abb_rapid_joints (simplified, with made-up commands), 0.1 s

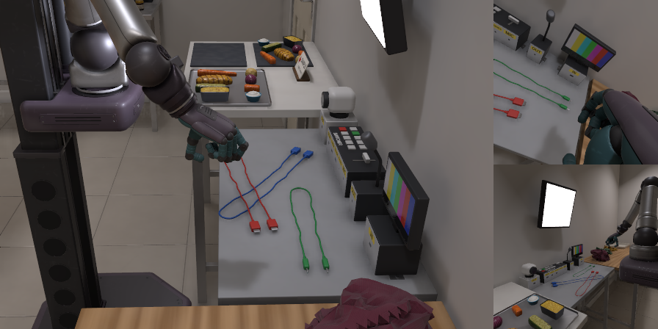R joints 85 31 25 103 36 38 -83, 357 -371 1033, 1 9 -100, 99 -11 0, 29, tips 16 15 110, 16 73 108, 6 44 75, -10 40 66, -22 39 60. Torso joints 746. Base. Camera 371 -1280 1518, 4 88 -47, 100 -4 1
MoveAbsJ [85.0,30.5,25.3,102.8,35.7,37.6,-83.3], v10, fine, tool0;
g_MoveTo 28.8;
Set_thumb [15.5,14.7,109.8];
Set_index [16.4,73.3,108.0];
Set_middle [6.0,43.9,74.7];
Set_ring [-9.9,40.2,66.1];
Set_little [-21.6,38.7,59.9];
Set_torso [745.6];
Set_base [0.0,0.0,0.0];

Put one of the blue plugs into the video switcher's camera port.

MoveAbsJ [82.3,29.6,28.8,111.6,41.7,27.7,-81.3], v400, fine, tool0;
g_MoveTo 14.9;
Set_thumb [16.6,24.7,106.8];
Set_index [17.4,62.3,108.0];
Set_middle [6.0,43.8,74.6];
Set_ring [-10.0,40.5,66.4];
Set_little [-21.4,38.6,60.3];
